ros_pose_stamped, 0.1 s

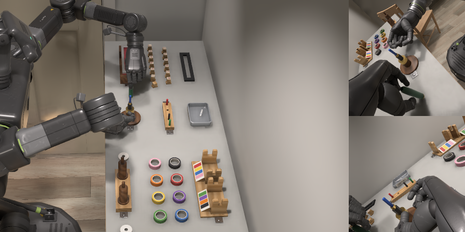R 428 121 68, 50 82 -26, 85 -52 0, 14, tips 17 26 106, 17 68 107, 6 43 74, -10 40 66, -21 39 60. L 449 271 71, 0 0 -100, 1 100 0, 15, tips 15 -26 124, 15 -68 125, 6 -44 75, -10 -40 66, -21 -39 59. Base. Camera 407 -1275 1343, 10 73 -68, 99 -8 6
right_pose: {position: {x: 0.4277, y: 0.1213, z: 0.0682}, orientation: {x: -0.694, y: -0.388, z: -0.529, w: 0.297}}
right_gripper: {position: 0.0145}
right_thumb: {thumb_x: 0.0168, thumb_y: 0.0261, thumb_z: 0.1065}
right_index: {index_x: 0.0172, index_y: 0.0679, index_z: 0.1073}
right_middle: {middle_x: 0.0061, middle_y: 0.0432, middle_z: 0.0738}
right_ring: {ring_x: -0.0096, ring_y: 0.0399, ring_z: 0.0660}
right_little: {little_x: -0.0214, little_y: 0.0386, little_z: 0.0600}
left_pose: {position: {x: 0.4491, y: 0.2713, z: 0.0714}, orientation: {x: -0.006, y: -1.000, z: -0.001, w: 0.000}}
left_gripper: {position: 0.0154}
left_thumb: {thumb_x: 0.0150, thumb_y: -0.0255, thumb_z: 0.1239}
left_index: {index_x: 0.0150, index_y: -0.0681, index_z: 0.1252}
left_middle: {middle_x: 0.0064, middle_y: -0.0438, middle_z: 0.0746}
left_ring: {ring_x: -0.0098, ring_y: -0.0403, ring_z: 0.0658}
left_little: {little_x: -0.0215, little_y: -0.0392, little_z: 0.0595}
base: {forward: 0.0000, left: 0.0000, turn_left: 0.000}

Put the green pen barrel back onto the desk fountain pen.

right_pose: {position: {x: 0.4277, y: 0.1214, z: 0.0681}, orientation: {x: -0.693, y: -0.388, z: -0.529, w: 0.297}}
right_thumb: {thumb_x: 0.0177, thumb_y: 0.0259, thumb_z: 0.1068}
right_index: {index_x: 0.0169, index_y: 0.0681, index_z: 0.1074}
right_middle: {middle_x: 0.0061, middle_y: 0.0432, middle_z: 0.0739}
right_ring: {ring_x: -0.0097, ring_y: 0.0399, ring_z: 0.0658}
right_little: {little_x: -0.0210, little_y: 0.0391, little_z: 0.0596}
left_pose: {position: {x: 0.4492, y: 0.2713, z: 0.0717}, orientation: {x: -0.006, y: -1.000, z: -0.001, w: 0.000}}
left_gripper: {position: 0.0098}
left_thumb: {thumb_x: 0.0150, thumb_y: -0.0293, thumb_z: 0.1239}
left_index: {index_x: 0.0150, index_y: -0.0643, index_z: 0.1252}
left_middle: {middle_x: 0.0055, middle_y: -0.0438, middle_z: 0.0740}
left_ring: {ring_x: -0.0107, ring_y: -0.0402, ring_z: 0.0660}
left_little: {little_x: -0.0211, little_y: -0.0398, little_z: 0.0594}
base: {forward: 0.0000, left: 0.0001, turn_left: 0.000}
